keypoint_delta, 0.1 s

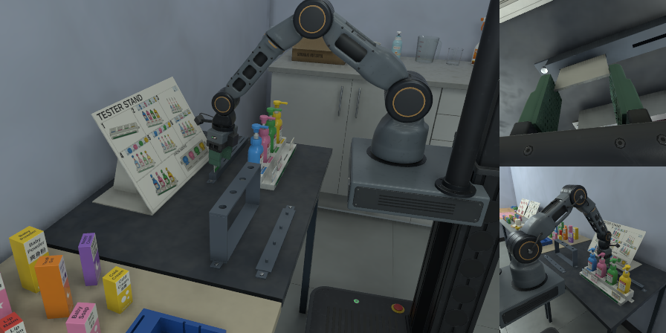R -80 547 1190, -10 99 4, 46 1 89, 52. Base. Camera 609, 1 44 90, 100 -2 0

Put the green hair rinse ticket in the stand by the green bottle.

R501458500504499507496499493 B500500500
